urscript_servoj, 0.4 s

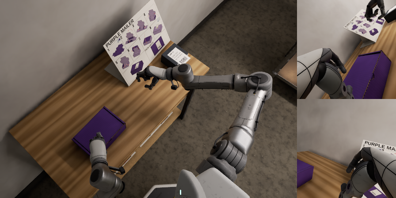R joints 14 83 -40 109 -7 4 106, 602 -352 151, 30 52 -80, 88 16 44, 17, tips 16 27 122, 17 74 123, 7 47 80, -10 44 71. L joints 37 36 -60 136 2 -77 48, 533 15 144, 39 -11 -91, -73 56 -38, 21, tips 15 -24 122, 17 -76 124, 7 -47 80, -11 -43 71. Torso joints 782. Base. Camera 170 115 1303, 27 -33 -90, -74 -67 2
servoj([0.2512, 1.4490, -0.6984, 1.9001, -0.1253, 0.0687, 1.8537]) # right
rq_move(214) # right
set_thumb([0.016, 0.027, 0.122]) # right
set_index([0.017, 0.074, 0.123]) # right
set_middle([0.007, 0.047, 0.080]) # right
set_ring([-0.010, 0.044, 0.071]) # right
servoj([0.6423, 0.6202, -1.0393, 2.3794, 0.0420, -1.3526, 0.8462]) # left
rq_move(203) # left
set_thumb([0.015, -0.024, 0.122]) # left
set_index([0.017, -0.076, 0.124]) # left
set_middle([0.007, -0.047, 0.080]) # left
set_ring([-0.011, -0.043, 0.071]) # left
set_torso([0.782])
set_base([0.000, 0.000, 0.0000])

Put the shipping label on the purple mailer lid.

servoj([-0.0708, 1.3788, -0.3295, 1.7163, -0.1168, 0.3549, 1.6893]) # right
set_thumb([0.015, 0.027, 0.122]) # right
set_middle([0.007, 0.047, 0.079]) # right
servoj([0.7885, 0.7271, -0.9942, 2.2802, 0.4427, -1.1433, 0.6607]) # left
set_thumb([0.016, -0.024, 0.122]) # left
set_middle([0.007, -0.047, 0.079]) # left
set_base([0.000, 0.000, -0.0004])
